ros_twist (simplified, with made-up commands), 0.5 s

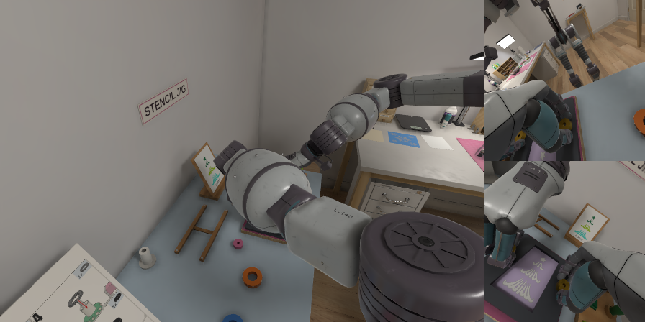R 651 -255 47, -2 1 -100, 100 -9 -2, 18, tips 21 37 153, 35 76 155, 8 74 153. L 675 -104 46, 0 -2 -100, 99 14 -1, 18, tips 21 -37 152, 35 -76 154, 8 -75 153. Base. Camera 694 402 625, 13 -81 -57, -99 -16 1

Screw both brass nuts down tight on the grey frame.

right_twist: {linear: {x: -0.001, y: -0.003, z: 0.002}, angular: {x: -0.01, y: -0.01, z: -0.91}}
right_gripper: {position: 0.003}
right_thumb: {thumb_x: 0.000, thumb_y: 0.000, thumb_z: 0.000}
right_index: {index_x: 0.000, index_y: 0.000, index_z: 0.000}
right_middle: {middle_x: 0.000, middle_y: 0.000, middle_z: 0.000}
left_twist: {linear: {x: 0.002, y: -0.001, z: 0.002}, angular: {x: 0.00, y: 0.00, z: -0.91}}
left_gripper: {position: 0.003}
left_thumb: {thumb_x: 0.000, thumb_y: 0.000, thumb_z: 0.000}
left_index: {index_x: -0.001, index_y: 0.002, index_z: 0.000}
left_middle: {middle_x: 0.001, middle_y: -0.002, middle_z: 0.001}
cmd_vel: {linear: {x: 0.000, y: 0.000}, angular: {z: 0.000}}
